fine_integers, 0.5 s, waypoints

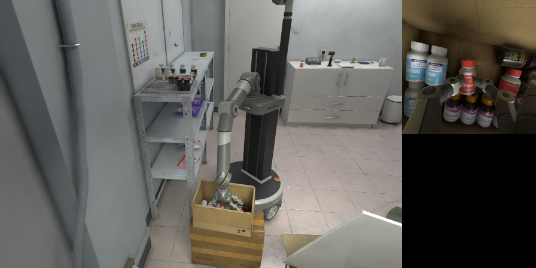R 528 261 437, -12 -13 -98, -74 68 0, 16, tips 0 -21 176, 30 125 157, 0 19 178, -30 122 159. Base. Camera 1325 1140 1577, -53 -72 -46, -80 60 -3
52816,26138,43672,11988,-27270,1073,1617,0,-2087,17568,3034,12464,15684,0,1860,17827,-3035,12201,15946,0,0,0

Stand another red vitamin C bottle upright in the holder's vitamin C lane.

52740,26135,46828,11977,-27252,1024,2577,0,-2636,17570,3034,12484,15693,0,2260,17828,-3034,12516,15642,0,7,1
